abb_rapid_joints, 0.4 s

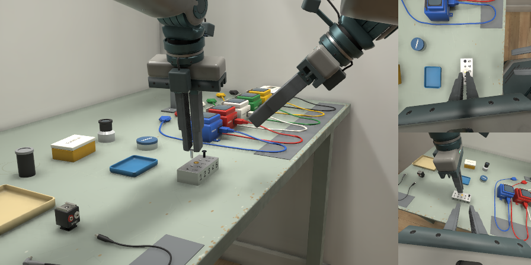R joints 98 13 -107 124 41 -61 85, 547 137 844, 50 50 -71, 70 -71 0, 28. L joints 104 48 -114 109 90 -62 15, 613 240 788, 16 -15 -98, -71 -71 -1, 9. Torso joints 559. Camera -101 579 1041, 86 -42 -28, -44 -90 0
T_ROB_R: MoveAbsJ [98.4,13.2,-106.6,124.0,41.2,-60.9,84.6], vmax, fine, tool0;
T_ROB_R: g_MoveTo 27.8;
T_ROB_L: MoveAbsJ [103.8,48.0,-114.3,109.4,90.3,-61.9,15.4], vmax, fine, tool0;
T_ROB_L: g_MoveTo 8.8;
Set_torso [558.5];

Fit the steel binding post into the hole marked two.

T_ROB_L: MoveAbsJ [102.5,48.8,-114.4,110.1,88.2,-59.9,16.0], vmax, fine, tool0;
T_ROB_L: g_MoveTo 0.0;
